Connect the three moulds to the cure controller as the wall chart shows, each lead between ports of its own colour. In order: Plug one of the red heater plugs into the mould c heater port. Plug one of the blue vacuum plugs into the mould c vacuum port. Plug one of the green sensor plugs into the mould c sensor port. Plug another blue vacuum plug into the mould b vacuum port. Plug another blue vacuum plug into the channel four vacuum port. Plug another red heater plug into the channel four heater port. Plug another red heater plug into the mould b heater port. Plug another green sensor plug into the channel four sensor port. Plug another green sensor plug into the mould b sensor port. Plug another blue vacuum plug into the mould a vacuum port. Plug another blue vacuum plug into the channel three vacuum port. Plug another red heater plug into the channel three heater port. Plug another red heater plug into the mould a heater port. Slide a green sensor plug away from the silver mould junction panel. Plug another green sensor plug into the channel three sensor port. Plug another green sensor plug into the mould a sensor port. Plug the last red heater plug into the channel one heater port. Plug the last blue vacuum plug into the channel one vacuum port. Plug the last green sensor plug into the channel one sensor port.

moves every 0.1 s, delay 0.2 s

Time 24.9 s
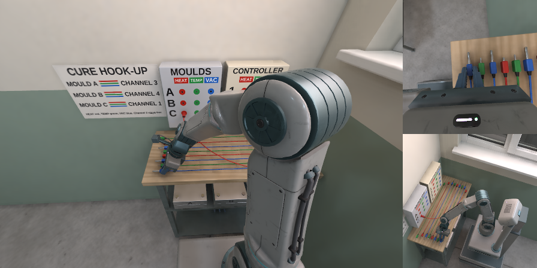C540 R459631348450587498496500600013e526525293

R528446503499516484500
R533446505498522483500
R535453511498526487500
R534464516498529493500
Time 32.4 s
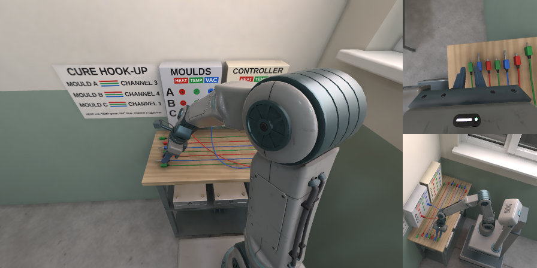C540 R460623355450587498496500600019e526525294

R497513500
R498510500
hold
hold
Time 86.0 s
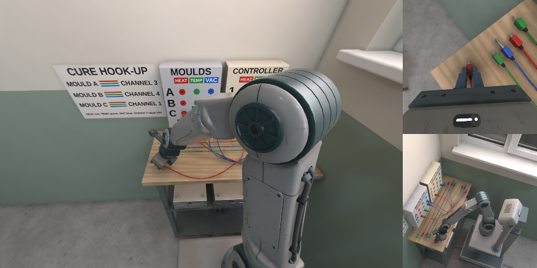C540 R453631358457587525551500586013e523525292

R521446500500515500500
R528440500500522499500
R532437500500526499500
R532438505500529499500
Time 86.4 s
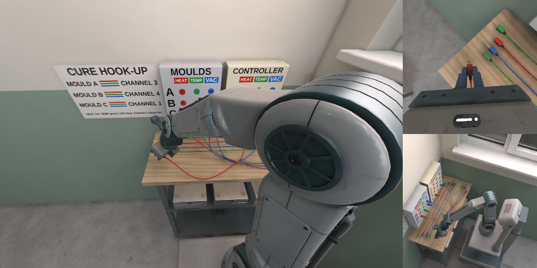C540 R459614358460586531562500578013e527522280

R532439513500531500500
R528444526500531499500
R523452542500530499500
R518466554500528499500
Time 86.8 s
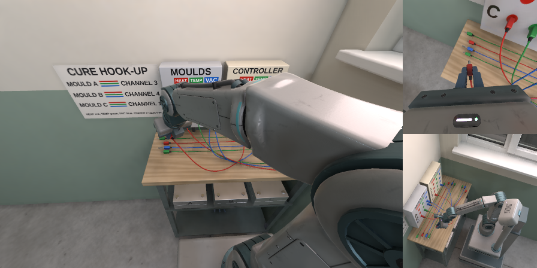C540 R472589361476586544588501547013e533521264

R514481561500525500500
R510496556501519500500
R505509545501511500500
R502512528501505500500
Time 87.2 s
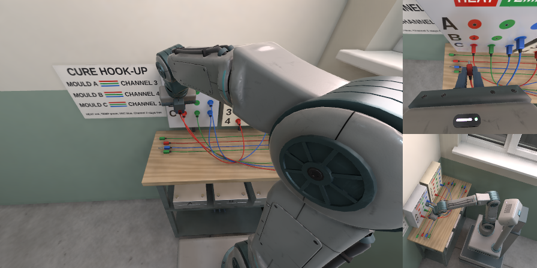C540 R479576382494587549599500512013e530521276

R501508512
hold
R500500499
hold
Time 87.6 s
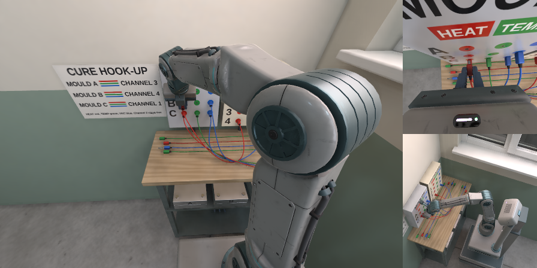C540 R480580391497587550600500505013e527523287

hold
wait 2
R499500504499501500500
R499500509
R499501512499501500500
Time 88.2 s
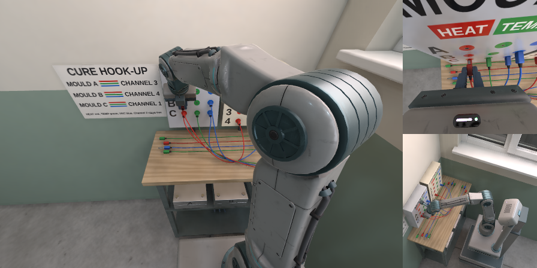C540 R480580391497587550600500505013e527523287

R500500512
R499500513
R499501515
R499501514
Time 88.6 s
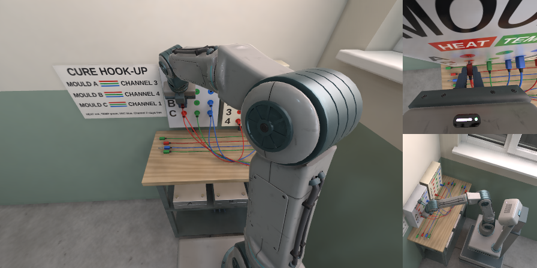C540 R479580395498587549600500504013e526524292

hold
R499501505
R499501500
R499501499
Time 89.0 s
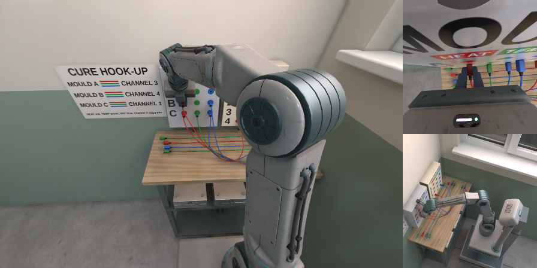C540 R479580398499588547600500504013e525525295

hold
hold
hold
hold
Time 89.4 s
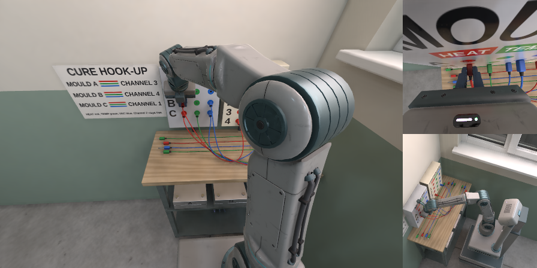C540 R479580397498587549600500504013e526525293

R500501500500500500514
R500501500500500500509
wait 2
R502493495500501500500
R504480487499502500500
